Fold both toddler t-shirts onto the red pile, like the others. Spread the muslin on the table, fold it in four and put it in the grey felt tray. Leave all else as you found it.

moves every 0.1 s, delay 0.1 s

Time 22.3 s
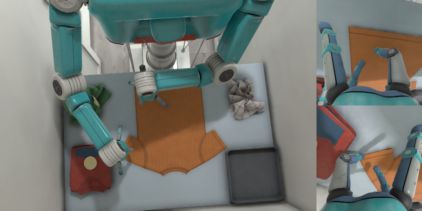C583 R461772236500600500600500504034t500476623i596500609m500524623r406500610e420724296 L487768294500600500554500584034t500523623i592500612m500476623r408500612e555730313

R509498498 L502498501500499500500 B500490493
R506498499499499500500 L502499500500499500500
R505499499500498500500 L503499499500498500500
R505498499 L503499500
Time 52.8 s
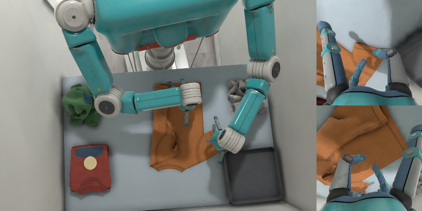C583 R528768289500600500600500508026t500480623i596500609m500519623r407500612e458728282 L561773246500600500600500508026t500520623i592500612m500481623r408500612e593726311

R526504533e527491505 L500501497i504500496r494500495
R525506532r498500498 L499501497
R522507528r496500496 L499502498
R515510519 L499503499r498500498
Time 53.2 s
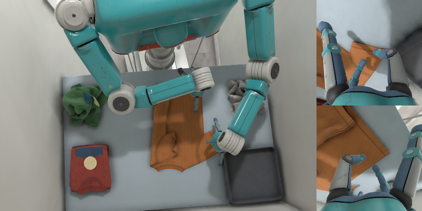C583 R539771302500600500600500507026t500480623i596500609m500519623r409500613e469726286 L560774245500600500600500508026t500520623i592500612m500481623r404500609e592725310

R508513510 L499505500
R503514505 L500507501
R502513503 L500507501
R501508501 L500504501r498500498
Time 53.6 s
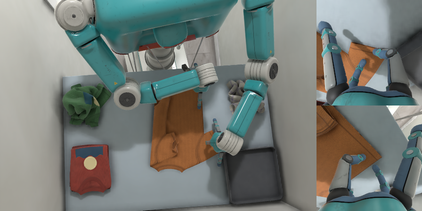C583 R541777305500600500600500507026t500480623i596500609m500519623r408500612e471728289 L560777245500600500600500508026t500520623i592500612m500481623r405500610e592726310

hold
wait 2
L500499501
R499500501 L500500501
L500501501
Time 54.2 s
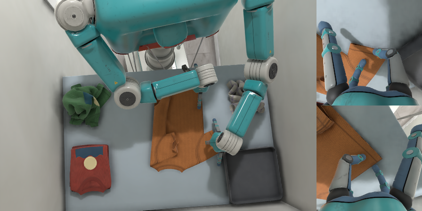C583 R542778305500600501600500508026t500480623i596500609m500519623r408500612e471729289 L560778245500600500600500508026t500520623i592500612m500481623r406500610e591727311

R500501501 L500501500
R500501501 L500501500
R500502501 L500501501
R500502500 L499501501
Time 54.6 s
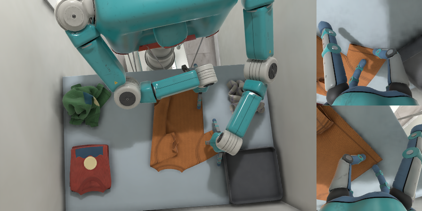C583 R541779305500600501600500508026t500480623i596500609m500519623r408500612e471729290 L560779245500600500600500508026t500520623i592500612m500481623r406500610e591727311

R500501501 L499501501
R500501501 L500501501
R500501501 L500502501
R500501501 L500502501
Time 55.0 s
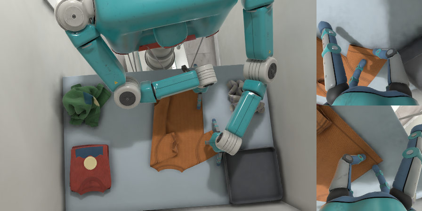C583 R541780305500600501600500508026t500480623i596500609m500519623r408500612e471729290 L560780245500600500600500508026t500520623i592500612m500481623r406500610e591727311

R500501501
Lt500500501
Lm500498501
hold
hold
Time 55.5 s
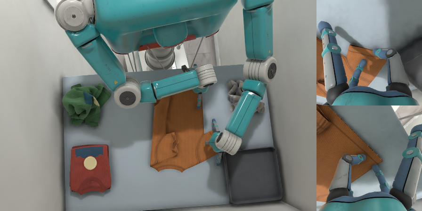C583 R542780305500600500600500508025t500480623i596500609m500519623r408500612e471729290 L560780245500600499600500508025t500519623i592500612m500481623r406500610e591727311

R499501500t500504500m500497500 Lt500496500m500503500r498500498
R498501500t500505500m500496500 L499502501t500495500m500504500
R497501500 L498502501t500495500
R497501500t500504500m500496500 L497502501t500495500m500504500
R497501500t500504500m500496500 L497502501t500496500m500504500
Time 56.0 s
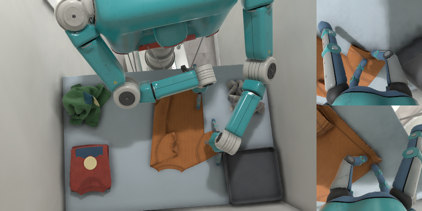C583 R541780305500600500600500508016t500486623i596500609m500516623r408500612e470729290 L560780245500600499600500508015t500513623i592500612m500485622r406500610e590727311

R497502500t500504501m500496501 L497502501t500496501
R497502500t500503501m500496501 L497502501t500496501m500503501
R497502500t500503501m500496501 L497502501t500496501m500503501
R496502500t500504500m500495500 L497502500t500496501m500503501
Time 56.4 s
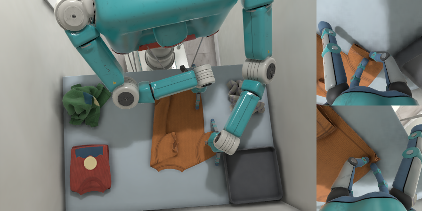C583 R540780305500600500600500508006t500491623i596500609m500511623r408500612e469730289 L558780245500600499600500508004t500507623i592500612m500490623r406500610e590727310

R496502500t500504500m500495500 L497502500t500496500m500504500
R496502500t500504500m500495500 L497502501m500504500
Rt500504500m500499500 L497503501t500501500m500505500
Rt500505500 L498503501m500506499
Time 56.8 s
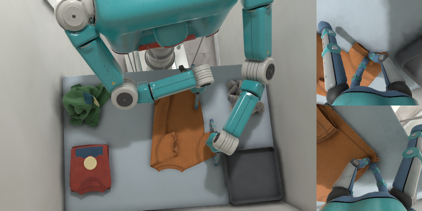C583 R539780305500600500600500508001t500494624i596500609m500509624r408500612e468730289 L558780244500600499600500508001t500506624i592500612m500491624r406500610e589727310

Rt500507496m500488494 L499502501t500491495m500510494r498500498
Rt500519485i496500503m500469477r498500498 Lt500477485i502500499m500527478r501500500
R499502500t500529473i495500504m500457457r501500501 Lt500467472i499500501m500538459r503500502
R499502500t500532469i495500504m500456450r503500503 Lt500466468i496500503m500541452r505500504
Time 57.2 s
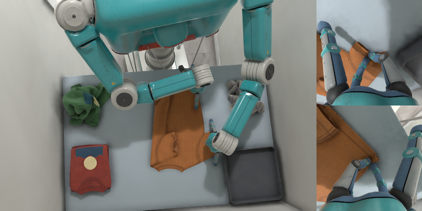C583 R539780305500600500600500508000t500495623i593500611m500509624r409500613e468730289 L557780244500600500600500508000t500506624i593500612m500493623r409500613e589727310

Ri495500504m500456451r504500503 Li494500504m500541453r504500503
Ri495500504r504500503 Li494500504r503500502
Ri494500504r504500503 L500501501i494500504r502500501
R499500500499500500500i494500504 L499498501i494500504
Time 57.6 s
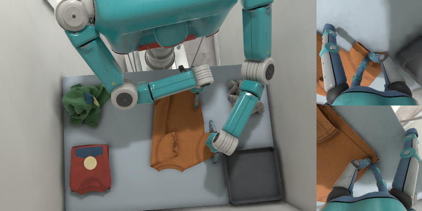C583 R539780305500600501600500508000t500496623i588500615m500509624r413500616e468730289 L557780244500600500600500508000t500505623i586500616m500493623r416500618e589727310

R498498500499500499500i494500504 L499494501i494500503r499500499
R498494500i494500503 L497488500i495500503
R498491501500500498500i494500503 L495483500i496500502r497500498
R498490501500500497500i494500503 L492480500501501500500i496500502
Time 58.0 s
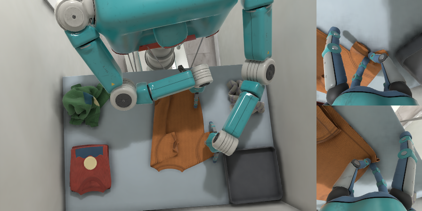C583 R538778305502600500600498508000t500495623i580500619m500509624r415500617e467730288 L556776244500600500600500508000t500505623i580500620m500493623r419500620e589726309

R497491500500500497500i495500503 L491480500
R496492500500500496500 L488481500500500501500i497500501
R496492501500500494500 L487481500499500501500i497500501
R496493501500500494500 L485482500498500501500
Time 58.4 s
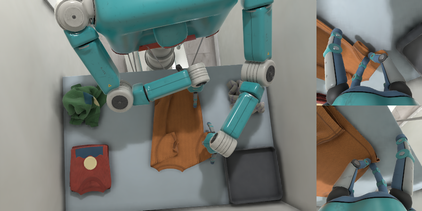C583 R537775305509600500599491508000t500496623i576500622m500509624r415500618e462731286 L551768244499600500600501507000t500505623i576500622m500493623r418500620e587723307

R496495501501500494500 L484483499
R496496500501500494500 L483485499499500501500
R495496500500500493500 L482488499498500501500
R494496500500500493500 L481490500498500501500
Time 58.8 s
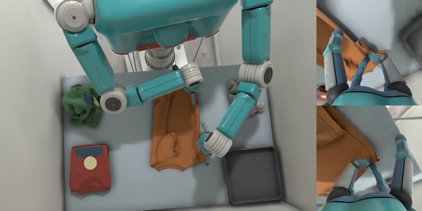C583 R535774305518598501598482508000t500496623i576500622m500509624r415500618e456732285 L544762243498600498600502507000t500505623i575500622m500493623r418500620e584721305

R493497501501500493500 L480490500499500501500
R493498500501500493500 L479492499499500502500
R493498500500500493500 L478494499498500502500
R493498500500500493500 L479497499498500502500
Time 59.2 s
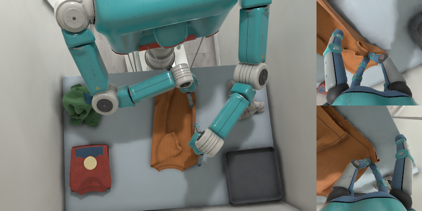C583 R533773305528596502596472507000t500496623i576500622m500509624r415500618e448735285 L535760243495600496600505507000t500505623i575500622m500493623r418500619e578720303

R494499501500500494500 L479500500498500502500
R494501501501500494500 L479503499498500502500
R495501500501500494500 L479505499498500502500
R495502500500500494500 L480507500498500502500
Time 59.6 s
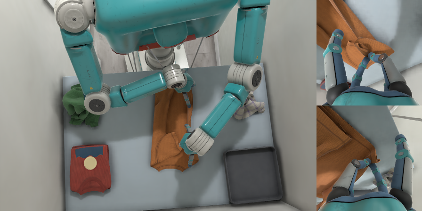C583 R530773304537593503592463507000t500496623i576500622m500509624r415500618e441737285 L526761242493599493599508507000t500505623i575500622m500493623r418500619e573720303

R495502500500500495500 L481509500498500502500
R495502501500500495500 L482510500498500503500
R495503501500500494500t500531470 L483510500
R495504501500500494500 L484512500499500502500
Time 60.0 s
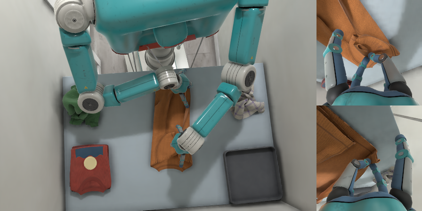C583 R529775304545589503589455507000t500496623i576500622m500509624r415500618e435739287 L518766242489599491599511507000t500505623i575500622m500493623r418500619e568721304

R495504500500500495500 L485513499498500503500
R496503500501500496500 L487514500
R497503501501500496500 L489513500499500502500
R498502501500500497500 L491509500499500502500
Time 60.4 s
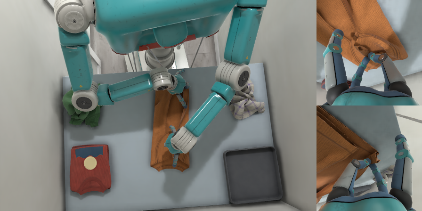C583 R527777304551586503586449506000t500496623i576500622m500509624r415500617e429740289 L512772241486598489599515506000t500505623i575500622m500493623r418500619e563722305

R498501501500500498500 L495506501
R499500501 L498503501
hold
hold
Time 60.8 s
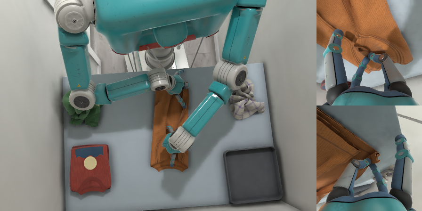C583 R526777304552585503585447506000t500496623i576500622m500509624r415500617e427741290 L511774241485598489599516507000t500505623i575500622m500493623r417500619e562723305

hold
hold
Rt500528475i502500499m500458457r499500500 Lt500470473i502500499m500539459r496500498
Rt500514488i510500495m500474479r496500497 Lt500485487i510500495m500524480r493500495
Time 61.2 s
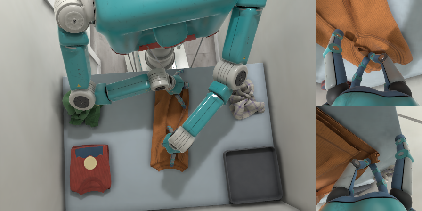C583 R526777304552585503585448506000t500496623i576500622m500509624r415500617e427741290 L511774241485598489599516506000t500505623i575500622m500493623r417500619e562723305

Rt500494498i515500491m500498495r494500495 Lt500504497i514500492m500500496r489500492
Rt500487500i513500491m500509499r493500495 Lt500512500i516500490m500490500r492500494
Rt500486501i508500494m500511500r493500494 Lt500513501i513500491m500487501r494500495
Rt500488502i506500496m500512502r495500496 Lt500511502i509500493m500487503r495500496
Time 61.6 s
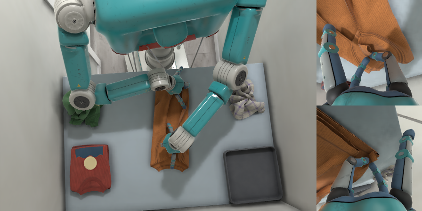C583 R526777304552585503585448506014t500485622i588500615m500513622r411500614e428741290 L511774241485598489599516506015t500515622i591500613m500487622r407500612e562723305

Rt500496501m500505501 Lt500504500i505500496m500494501
Rt500500501r496500497 Lt500499500m500499500
Rt500502500i505500495 Lm500501500
Le506494495
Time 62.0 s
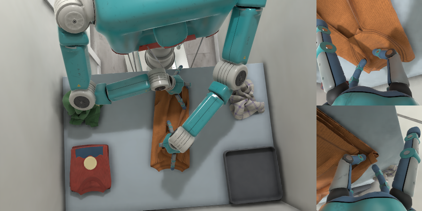C583 R526777304552585503585447506023t500481623i593500611m500518623r408500613e428741290 L511774241485598489599516507023t500518623i596500609m500481623r404500609e562723305

Rr497500497 Le510489492
Rr497500497 Le510488492
Ri501500500r497500497 Le508489493
R500499501500500502500r498500498
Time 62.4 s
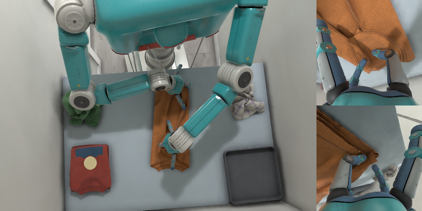C583 R526777304552585503585448506023t500482623i596500608m500518623r407500612e428741290 L510774241485598489599516506022t500518623i596500609m500482623r404500609e566718302

R501498501499500505500 L501498500
R501497501499500509500
R501497501499500512500r496500496
R502497500499500515500
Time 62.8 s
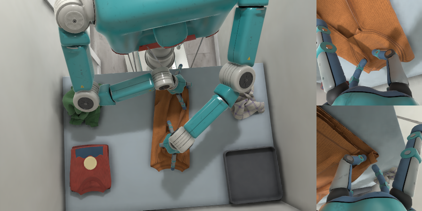C583 R527777304542591502591458507023t500482623i596500609m500518623r408500613e434739287 L511774241485598489599516506022t500517623i596500609m500482623r404500609e566718302

R502498500499500516500 L499498501
R503499501499500516500
R502500501499500516500
R502500501499500517500
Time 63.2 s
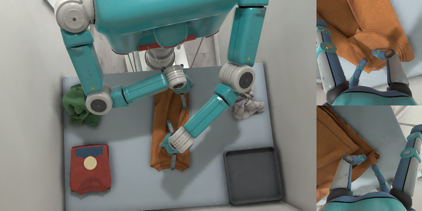C583 R527777304522598501597478507023t500482623i596500609m500518623r408500612e444736285 L511774241485598489599516506022t500517623i596500609m500482623r404500609e566718302

R503500501499500517500
R503500501499500516500 L499499501
R501499501499500515500e527485498 L498500501
R498499501499500511500e519484495 L495500500
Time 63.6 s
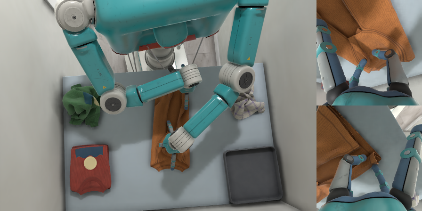C583 R527778304495600500600505507023t500482623i596500609m500518623r408500612e461730285 L510774241485598489599516506022t500517623i596500609m500482623r404500609e566718302

R495499500499500508500e509487494 L492500500
R489499500500500505500e501489492 L487500500
R485499499500500504500e495489489 L484499500
R484498499e491492490 L484498500
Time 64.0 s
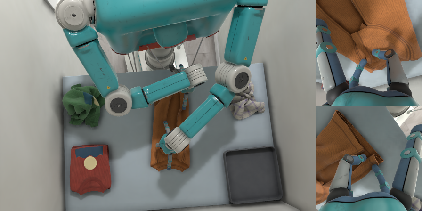C583 R523778304485599499599515507023t500482623i596500609m500518623r408500612e462725281 L505775241485598489599516506022t500517623i596500609m500482623r404500609e561716301

R485498499e490493490 L485497500
R486497500e490492490 L487496502
R487496500e490493491 L490494503
R489495500500500498500e488496493 L495493504500500499500
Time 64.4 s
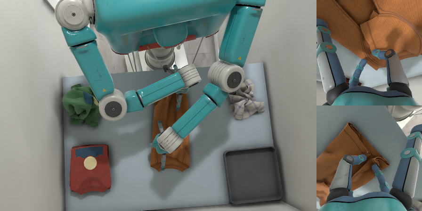C583 R517777303485599499599515507023t500482623i596500609m500518623r408500612e458721277 L500774241485598489599516506022t500517623i596500609m500482623r404500609e555714301

R491494500500500496500 L498492505501500498500
R492492500500500495500 L500490506501500498500
R493490500501500495500 L501489507501500498500
R494489499501500495500 L502488508502500498500
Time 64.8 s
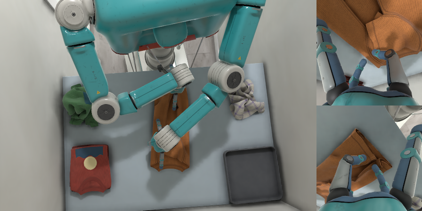C583 R513774303492600499599508507023t500482623i596500609m500518623r408500612e451721274 L499770244488599490599513507022t500517623i596500609m500482623r404500609e556713301

R494488499500500495500 L502486508502500498500
R495487499500500495500 L502485508501500498500
R497488500500500496500 L503486508501500498500
R499490500500500497500 L504489507
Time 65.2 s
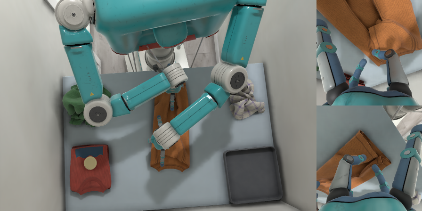C583 R512769302499600500600501507023t500482623i596500609m500518623r408500612e446720273 L501765247491599492599510507022t500517623i596500609m500482623r404500609e559713300

R500492500 L502492505501500499500
L501496503
hold
hold
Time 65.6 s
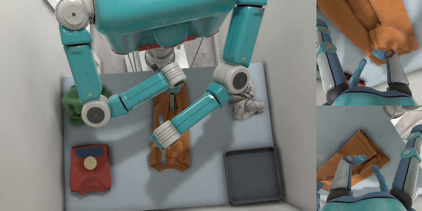C583 R512768302500600500600500507023t500482623i596500609m500518623r408500612e446719272 L501763248492599493599509507022t500517623i596500609m500482623r404500609e560713300

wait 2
L503499500499500501500
L508499499498500502500
L514499497497500503500
L519499496496501504500e521515506
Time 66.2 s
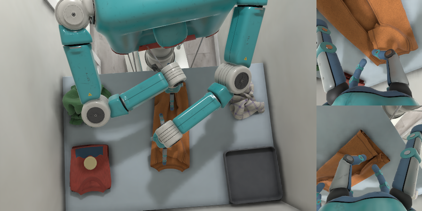C583 R512768302500600500600500507023t500482623i596500609m500518623r408500612e446719272 L504763247490599491599511507022t500517623i596500609m500482623r404500609e565714300

L525498496494500504500e526520510
L532498496493499505500e532523513
L540497496491498504500e537524517
L547496497489498503500e539525522
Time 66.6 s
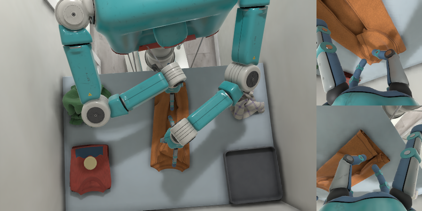C583 R512768302500600500600500507023t500482623i596500609m500518623r408500612e446719272 L514763245484597484598517506022t500517623i596500609m500482623r404500609e574721304

L553493500488497502500e541524527
L557492503487496500500e542523531
L560490507486495498500e541522535
L561488511486495497500e539519538
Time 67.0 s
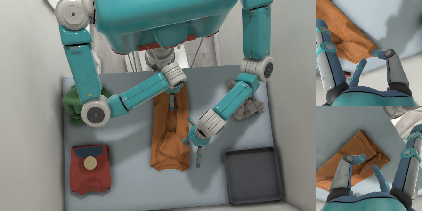C583 R512768302500600500600500507023t500482623i596500609m500518623r408500612e446719272 L540760245483591463598521507022t500517623i596500609m500482623r404500609e596734319

L559485515486495495500e536515539
L554484518487495493500e532511538
L548483520488496493500e528508536
L501497501499500500500
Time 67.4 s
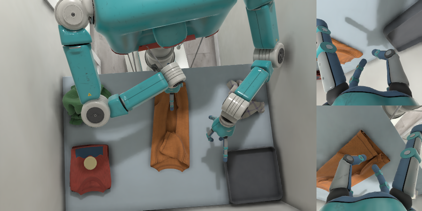C583 R511768302500600500600500507023t500482623i596500609m500518623r408500612e446719272 L556756248489586450598518510022t500517623i596500609m500482623r404500609e604737328

L500496501
hold
hold
hold
R501499501500498500500t500498500m500502500
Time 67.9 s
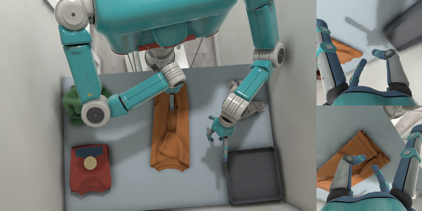C583 R511768302500600500600500507023t500482623i596500609m500518623r408500612e446719272 L556756248489585449598518509022t500517623i596500609m500482623r404500609e604737328

R502499502500495500500
R503499502500491500500
R503498502500488500500
R503499502500486500500
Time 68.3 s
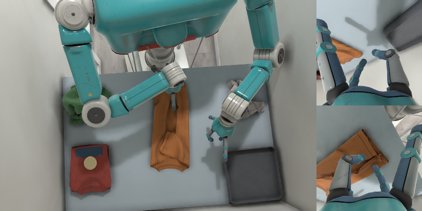C583 R512768303500600500598500520026t500480623i596500609m500520623r408500612e447718272 L556756248489585449598518509022t500517623i596500609m500482623r404500609e604737328

R504499502500485500500
R504499502500484500500
R503499502500484500500
R503500502500484500500
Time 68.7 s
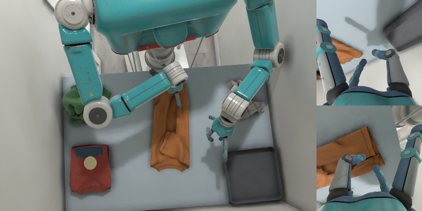C583 R513768303500600500591500542026t500480623i596500609m500520623r408500612e448715271 L556756248489585449598518509022t500517623i596500609m500482623r404500609e604737328

R503500502500484500500
R503499502500484500500
R503499502500484500500
R502499501500484500500
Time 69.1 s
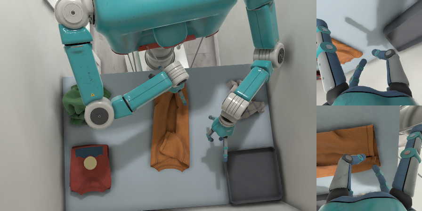C583 R514768304500600500578500563026t500480623i596500609m500520623r408500612e450713270 L556756248489585449598518509022t500517623i596500609m500482623r404500609e604737328

R502500501500484500500
R502500502500485500500
R503500502500485500500
R503500502500484500500
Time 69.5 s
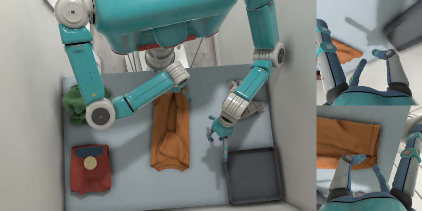C583 R515769304500600500561500579026t500480623i596500609m500520623r408500612e451711269 L556756248489585449598518509022t500517623i596500609m500482623r404500609e604737328

R502500502500484500500
R502500502500484500500
R502501501500484500500
R503502501500484500500
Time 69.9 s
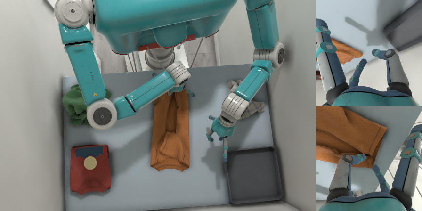C583 R515769304500600500543500590026t500480623i596500609m500520623r408500612e452709269 L556756248489585449598518509022t500517623i596500609m500482623r404500609e604737328

R503502502500484500500
R502502503500484500500
R502503503500485500500
R503506502499486500500
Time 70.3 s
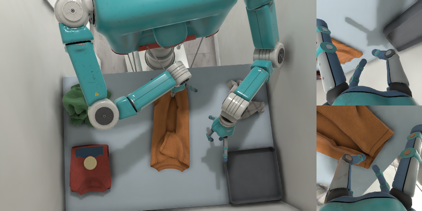C583 R516771305500600500517499598026t500480623i596500609m500520623r408500612e454707269 L556756248489585449598518509022t500517623i596500609m500482623r404500609e604737328

R503508502499487500500
R502511503500490500500
R502511502500494500500
R501507502500497500500
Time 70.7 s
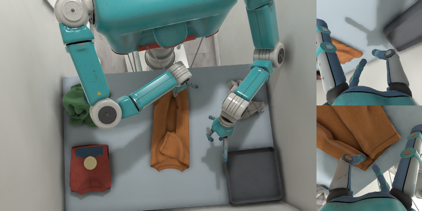C583 R517776305500600500502500600026t500480623i596500609m500520623r408500612e456708269 L556756248489585449598518509022t500517623i596500609m500482623r404500609e604737328

hold
R501499501
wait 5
R501499501
hold
